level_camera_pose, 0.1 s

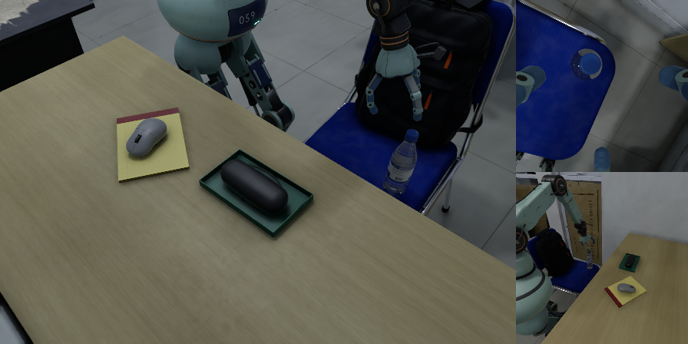R 316 656 827, 23 94 -23, -69 -1 -72, 113, tips 0 -65 147, 56 32 146, -56 32 146. Camera 1409, -3 73 69, 100 4 0
R579664457523594477431499428113t500500500i500500500m500500500

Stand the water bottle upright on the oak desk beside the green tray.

R583670457525594476431500427113t500499500
